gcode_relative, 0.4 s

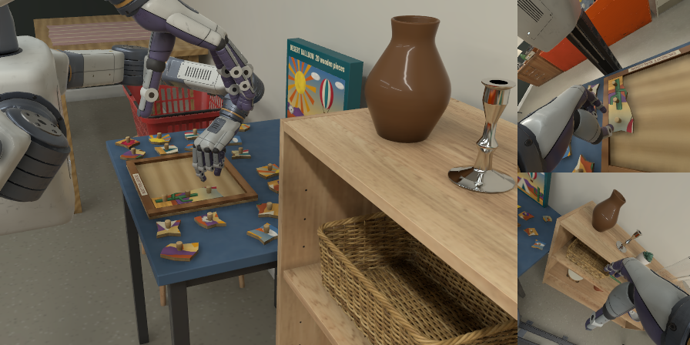R 278 -333 419, 0 0 -100, 100 0 0, 96, tips 15 -12 123, 21 106 124, 4 106 125, -13 107 122, -28 104 102. L 449 190 71, 0 0 -100, 93 38 0, 14, tips 15 -26 124, 15 -68 125, 7 -43 72, -10 -40 65, -21 -39 59. Camera 108 -967 624, 34 84 -42, 93 -37 0

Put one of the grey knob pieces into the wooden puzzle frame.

T2 G91 G1 X18.6 Y-63.2 Z2.0 A0.2 B-0.2 C36.2 S14.1
T2 M100 (middle) 0.0 -1.3 2.3
T2 M100 (ring) 0.0 0.1 0.9
